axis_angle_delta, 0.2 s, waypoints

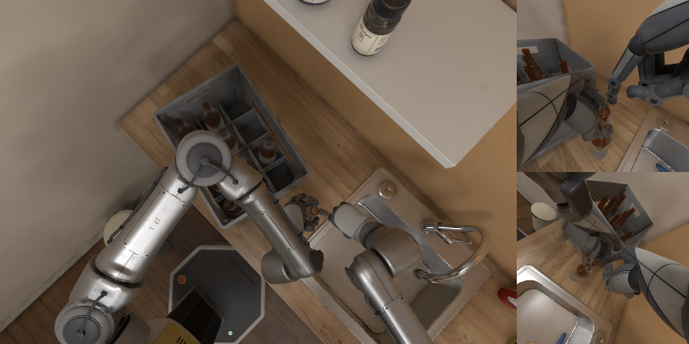R 621 -36 281, 13 -20 -97, -5 98 -21, 0, tips 27 86 101, 31 118 131, 5 43 71, -11 41 63. L 598 38 213, 52 -32 -79, -53 -85 0, 29, tips 15 -27 134, 25 -72 136, 6 -72 136, -11 -75 131. Camera 472 137 1139, 10 11 -99, 71 -70 -1

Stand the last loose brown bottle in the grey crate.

right position: -0.4 0.5 -1.3; rotation: 0.81 -0.59 0.01 0.1; thumb: 0.0 0.0 0.1; index: 0.0 -0.1 0.1; middle: 0.0 -0.1 -0.1; ring: 0.0 0.0 0.0
left position: -0.1 -0.1 0.0; rotation: -0.19 -0.90 -0.39 0.1; gripper: 1.9; thumb: 0.1 -0.5 0.0; index: 0.0 0.7 -0.1; middle: 0.0 0.7 -0.1; ring: 0.0 0.5 0.0
